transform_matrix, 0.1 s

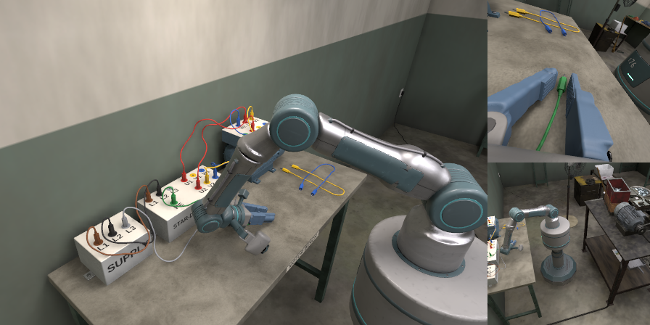R 437 197 19, -4 -92 -39, -100 4 1, 21. Base. Camera -196 765 731, 70 -50 -52, -56 -83 4
matrix: -0.007 -0.999 -0.044 0.437 -0.394 0.044 -0.918 0.197 0.919 0.011 -0.394 0.019; gripper: 0.021
base: 0.000 0.000 0.000

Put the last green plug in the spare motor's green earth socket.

matrix: -0.006 -0.999 -0.046 0.430 -0.398 0.044 -0.916 0.197 0.917 0.013 -0.398 0.020; gripper: 0.032
